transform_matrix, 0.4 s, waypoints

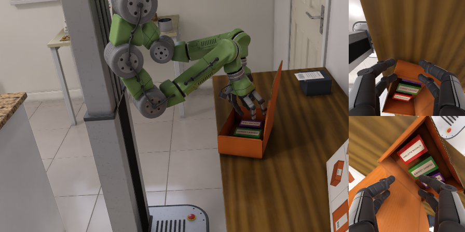R 419 -73 146, 30 1 -95, -54 83 -16, 49, tips 18 -33 147, 18 33 146, -18 33 147, -18 -48 147. L 403 134 84, -1 -22 -98, 100 -1 0, 49, tips 19 33 147, 18 -32 147, -18 -29 145, -18 34 147. Base. Camera 277 -1321 849, -9 87 -49, 99 5 -11
right matrix: -0.786 -0.540 0.301 0.419 -0.563 0.826 0.010 -0.073 -0.254 -0.161 -0.954 0.146; gripper: 0.049; thumb: 0.018 -0.033 0.147; index: 0.018 0.033 0.146; middle: -0.018 0.033 0.147; ring: -0.018 -0.048 0.147
left matrix: 0.013 1.000 -0.005 0.403 0.976 -0.014 -0.218 0.134 -0.218 -0.003 -0.976 0.084; gripper: 0.049; thumb: 0.019 0.033 0.147; index: 0.018 -0.032 0.147; middle: -0.018 -0.029 0.145; ring: -0.018 0.034 0.147
base: 0.000 0.000 0.000

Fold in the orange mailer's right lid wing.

right matrix: -0.605 -0.761 0.232 0.400 -0.782 0.623 0.006 -0.073 -0.149 -0.178 -0.973 0.147; index: 0.018 0.032 0.146; ring: -0.018 -0.042 0.147
left matrix: 0.013 1.000 -0.003 0.401 0.978 -0.013 -0.207 0.134 -0.207 0.000 -0.978 0.076; index: 0.018 -0.033 0.147; middle: -0.018 -0.043 0.149
